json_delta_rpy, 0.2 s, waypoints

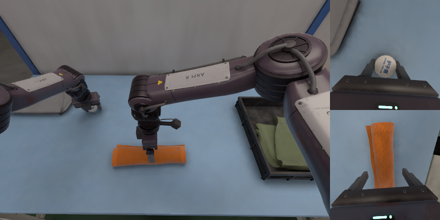R 435 53 87, -4 0 -100, -100 -6 4, 100. L 690 371 19, 31 7 -95, 23 -97 0, 56. Base. Head 0 49. Camera 136 3 647, 66 0 -76, 0 -100 0

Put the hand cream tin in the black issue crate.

{"right": {"position": {"x": -2.3, "y": 10.2, "z": 0.3}, "rotation": {"roll": -0.1, "pitch": -1.9, "yaw": 0.0}}, "left": {"position": {"x": -0.1, "y": -0.1, "z": 0.5}, "rotation": {"roll": 0.4, "pitch": 0.1, "yaw": 0.0}, "grip": 0.48}, "base": {"forward": 0.1, "left": 0.1, "turn_left": 0.0}}
